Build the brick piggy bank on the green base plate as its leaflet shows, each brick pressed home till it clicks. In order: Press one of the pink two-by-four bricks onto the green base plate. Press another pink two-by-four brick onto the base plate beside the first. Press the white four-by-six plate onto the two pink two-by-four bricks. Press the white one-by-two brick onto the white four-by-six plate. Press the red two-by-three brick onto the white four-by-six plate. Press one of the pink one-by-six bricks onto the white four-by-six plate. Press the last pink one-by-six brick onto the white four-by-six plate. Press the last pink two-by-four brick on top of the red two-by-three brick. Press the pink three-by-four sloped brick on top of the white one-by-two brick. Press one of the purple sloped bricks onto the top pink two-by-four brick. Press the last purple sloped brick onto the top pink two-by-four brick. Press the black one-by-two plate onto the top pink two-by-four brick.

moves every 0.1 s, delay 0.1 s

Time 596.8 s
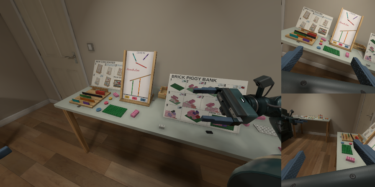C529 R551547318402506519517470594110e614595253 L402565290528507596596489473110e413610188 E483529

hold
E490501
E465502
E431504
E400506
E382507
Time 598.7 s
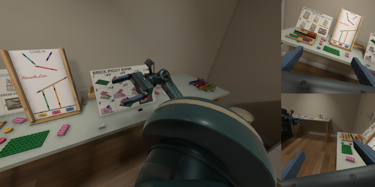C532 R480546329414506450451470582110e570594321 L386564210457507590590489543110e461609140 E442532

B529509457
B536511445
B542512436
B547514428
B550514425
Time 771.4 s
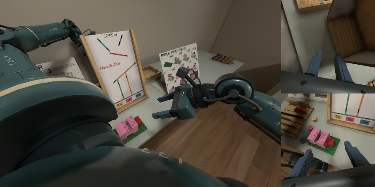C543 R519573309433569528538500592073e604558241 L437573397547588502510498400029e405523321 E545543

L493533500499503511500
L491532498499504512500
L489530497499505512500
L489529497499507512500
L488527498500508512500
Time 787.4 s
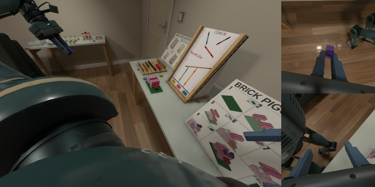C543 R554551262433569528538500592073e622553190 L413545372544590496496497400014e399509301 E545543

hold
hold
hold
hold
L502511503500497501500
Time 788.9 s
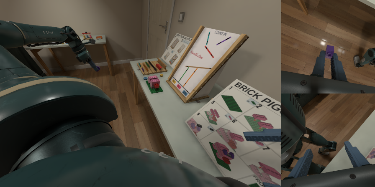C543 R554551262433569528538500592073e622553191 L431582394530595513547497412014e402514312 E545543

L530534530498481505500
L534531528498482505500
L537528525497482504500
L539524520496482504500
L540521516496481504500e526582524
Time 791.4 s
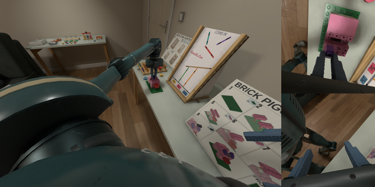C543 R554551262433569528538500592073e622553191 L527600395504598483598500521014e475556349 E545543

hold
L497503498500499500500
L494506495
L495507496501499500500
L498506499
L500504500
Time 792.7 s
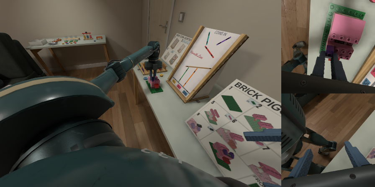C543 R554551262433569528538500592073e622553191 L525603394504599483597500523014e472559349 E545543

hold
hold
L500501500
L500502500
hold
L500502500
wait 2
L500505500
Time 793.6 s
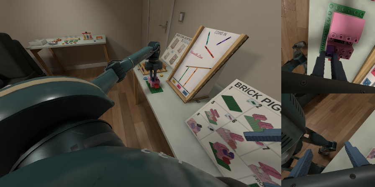C543 R554551262433569528538500592073e622553191 L525603394504599484598500522014e472559349 E545543

L500507501
L499508501499500501500
L499509501
hold
hold
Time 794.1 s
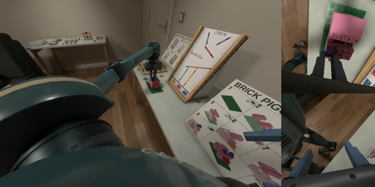C543 R554551262433569528538500592073e622553191 L525604394504598482598500522014e473559350 E545543

L500505501
L500502500501500500500
hold
L500501500501500500511
L500501500500500500500
hold
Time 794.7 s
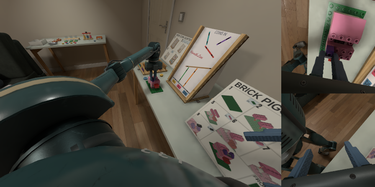C543 R554551262433569528538500592073e622553191 L525604394504598483598500522021e472559349 E545543

hold
hold
hold
L500493500
L499485501501500500500
L499485503506500501500
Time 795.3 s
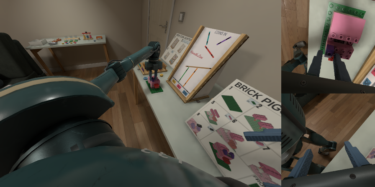C543 R554551262433569528538500592073e622553191 L525602394504598483598500522025e472559349 E545543

L498490506510500502475
L498496507511499503500
L498499507510499503500
L500501505506500502500
L500502502
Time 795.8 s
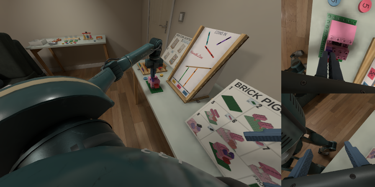C543 R554551262433569528538500592073e622553191 L525599397500600499597500522000e468558350 E545543

L500502500
L500503500
L500504500
L500505500
L500505500
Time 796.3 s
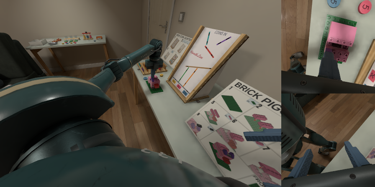C543 R554551262433569528538500592073e622553191 L525600397500600500597500522000e468558350 E545543

L499505501
L499506501
L499508501
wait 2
L499506501
L500503500
L500501500
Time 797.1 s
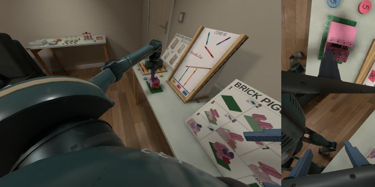C543 R554551262433569528538500592073e622553191 L525601397500600500598500522000e468559350 E545543

L500499500
L500496500501500500500
L500494500
L500495500
hold
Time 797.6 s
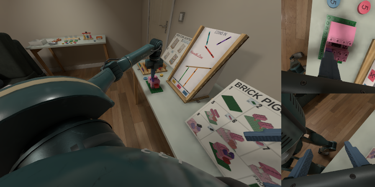C543 R554551262433569528538500592073e622553191 L525599397500600501597500522000e468558350 E545543

hold
hold
L500492500
L500484499
L500477499
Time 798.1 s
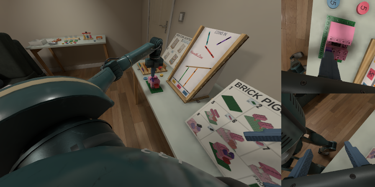C543 R554551262433569528538500592073e622553191 L525596397500600501597500522000e468557350 E545543

L499476500
L499479500
L500486500
L500493500
hold
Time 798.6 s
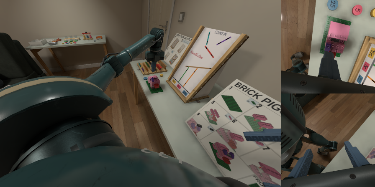C543 R554551262433569528538500592073e622553191 L525586397500600501598500522000e469553351 E545543

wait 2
B498497503
B494492508
B489486515
B485481521
B482475526
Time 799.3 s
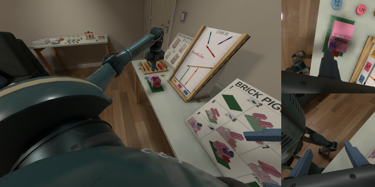C543 R554551261433569528538500592073e622553191 L524586397500600501597500522000e469552351 E545543

B479471530
B476467534
B474464537
B473462540
B473462540
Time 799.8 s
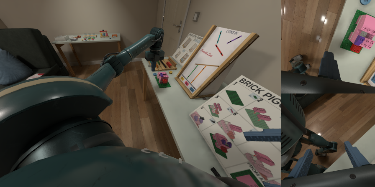C543 R554551261433569528538500592073e622553191 L525586397500600501597500522000e469552351 E545543

B473463539
B474464537
B475466536
B478469532
B480473529
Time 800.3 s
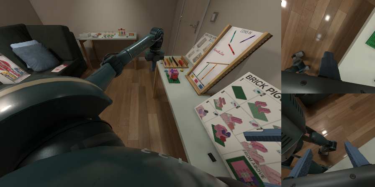C543 R554551262433569528538500592073e622553191 L525586397500600501598500522000e469553351 E545543

B484478524
B488483518
B492489512
B496495506
hold
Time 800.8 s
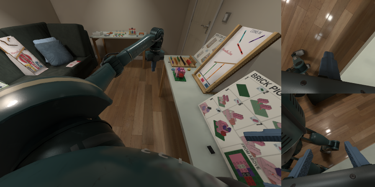C543 R554551262433569528538500592073e622553191 L524586397500600501597500522000e469553351 E545543

hold
hold
hold
hold
hold
E491500
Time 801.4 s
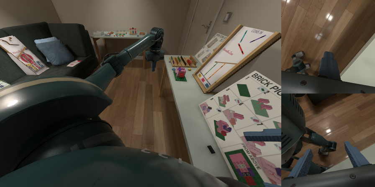C543 R554551262433569528538500592073e622553191 L525586397500600501597500522000e469553351 E545543

E469500
E437500
E404500
E375500
E355500
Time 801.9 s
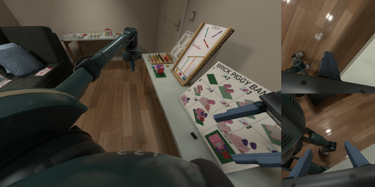C543 R544551275428569509512500599073e628553225 L478586397500600501588500548000e438553338 E529543

E345500
E347500
E360500
E381500
E412500
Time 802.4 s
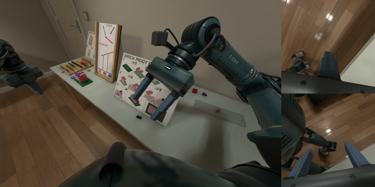C543 R499551291443569455438500578073e594553316 L367586331499600500528500596000e380553261 E484543

E447500
hold
hold
hold
hold
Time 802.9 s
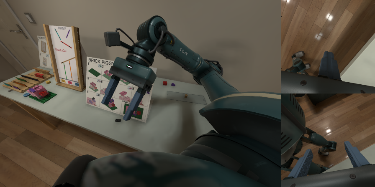C543 R485551289456569443421500561073e571553336 L346586296499600500504500600000e376553230 E470543

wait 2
R509499506500503500469
R519498514500506500500
R530501521500509500500
R537505526500512500500
R542508529500513499500
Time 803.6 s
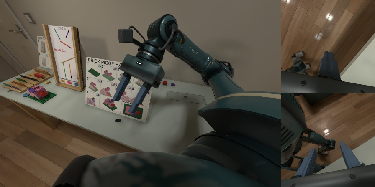C543 R492550294451569446426500567048e582553332 L346586295499600500504500600000e376553230 E470543

R544510531500513499500
R543511533500514499500
R541511534500514499500
R540510537500513499500e532458448
R538510539500513499500
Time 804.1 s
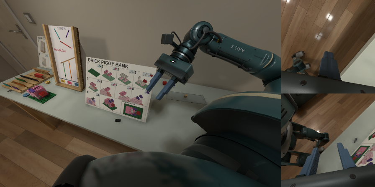C543 R514555311439568460445500584042e614538304 L346586295499600500504500600000e376553230 E470543

R536509543500513500500
R534509543500512500500
R533509545500512499500
R531509546500512499500
R529508547501512499500
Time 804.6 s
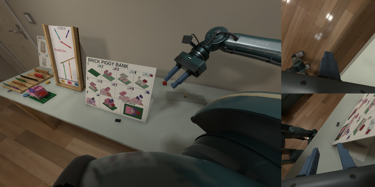C543 R533560333431568475466500594042e620527290 L346586295499600500504500600000e376553230 E470543

R528508548501511499500
R527508549500511499500
R526508549500511500500
R526508550500511500500
R525509550500510500500
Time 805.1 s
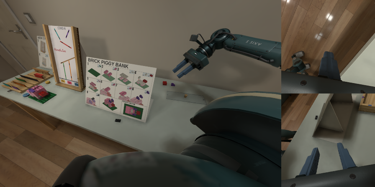C543 R549563358428568489486500599042e618530295 L346586295499600500504500600000e376553230 E470543

R524513550501510499500
R523516548501510499500
R523521547501510500500
R522526545501510500500
R520532541500509500500
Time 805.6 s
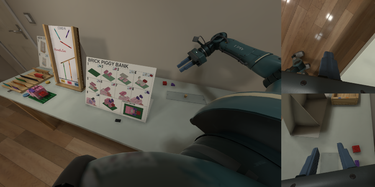C543 R563571383427568503504500600042e612542308 L346586295499600500504500600000e376553230 E470543

R518538537500509499500
R514544530500509499500
R511548524501509500500
R507548515501507500500
R504544509501506499500
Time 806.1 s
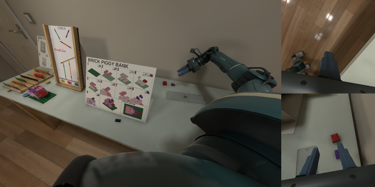C543 R572592401428568514520501598042e601554318 L346586295499600500504500600000e376553230 E470543

R502534505
R501523502500502500500
R499512500
hold
R500500500
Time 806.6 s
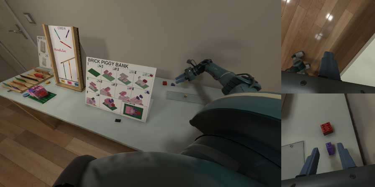C543 R573608403429568519526500597042e598560320 L346586295499600500504500600000e376552230 E470543

hold
R500500500
R499500500500499500487
R496503502500496500500
R491506504500493500500
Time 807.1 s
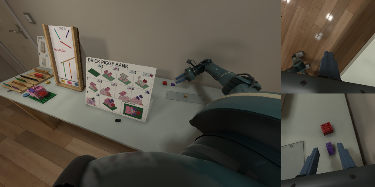C543 R573608403429568519526500597039e597560320 L346586295499600500504500600000e376553230 E470543

R490512504500493499500
R491518503500494499500
R495518501500496500500
R497513499500498500500
hold
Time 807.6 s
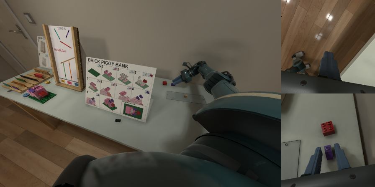C543 R568614405427568511515500599029e582561330 L346586295499600500504500600000e376552230 E470543

hold
R500500500
R500501500500500500471
hold
R500500500
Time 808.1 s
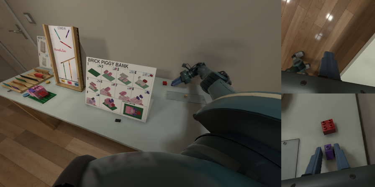C543 R568616404428568511515500599022e580561330 L346586295499600500504500600000e376553230 E470543

hold
hold
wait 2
R503490499500500499500
R505478496500500497500
R507470489499498491500
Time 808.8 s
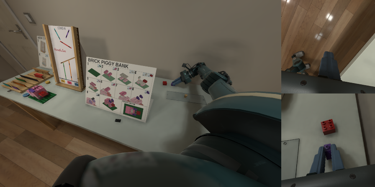C543 R569615404428569511515500599014e583561329 L346586295499600500504500600000e376552230 E470543

R508466483498496486500
R510462477498495484500
R512459472499495484500
R512461465499494487500
R510466460499494492500
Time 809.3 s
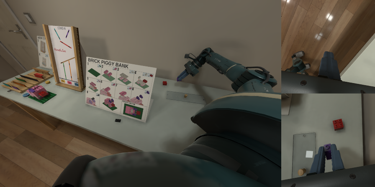C543 R574596395446584505509499600014e604551317 L346586295499600500504500600000e376553230 E470543

R501484456499494498500
R490499456499494504500
R476494471499494511500
R467478487499494515500
R464475488499495517500
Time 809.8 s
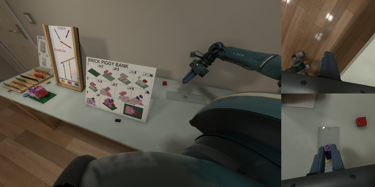C543 R572587375447585500499500600014e616536302 L346586295499600500504500600000e376553230 E470543

R468483479498496516500
R477489478499497513500
R484494484499498510500
R491497491
hold
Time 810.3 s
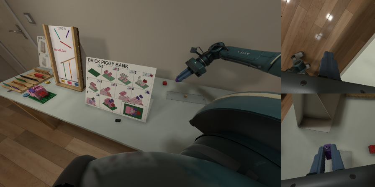C543 R557579366428569494492500600014e617533298 L346586295499600500504500600000e376552230 E470543

hold
hold
B499502500
B495507500
B489514500
B482521500
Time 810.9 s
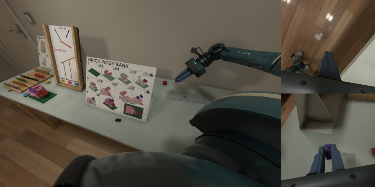C543 R557579365427568494492500600014e617532297 L346586295499600500504500600000e376552230 E470543

B477527500
B473531499
B472533499
B472533500
B474531500
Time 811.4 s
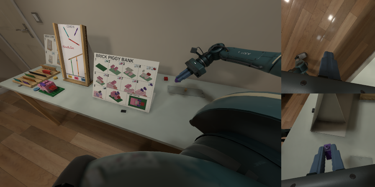C543 R557578366427568494492500600014e617532298 L346586295499600500504500600000e376552230 E470543

B478526500
B482521500
B488514500
B494507500
B500502499
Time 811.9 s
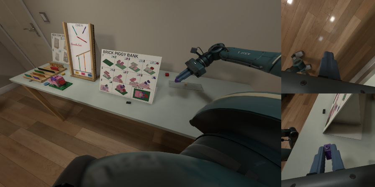C543 R557578366427569494492500600014e618532298 L346586296499600500504500600000e376553230 E470543

B502501498
B503504497
B503507495
B504510493
B505511492
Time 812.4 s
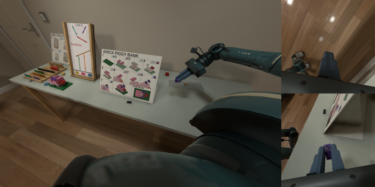C543 R557578366427568494492500600014e617532298 L346586295499600500504500600000e376553230 E470543

B506513491
B507515489
B508517488
B509519486
B511521485
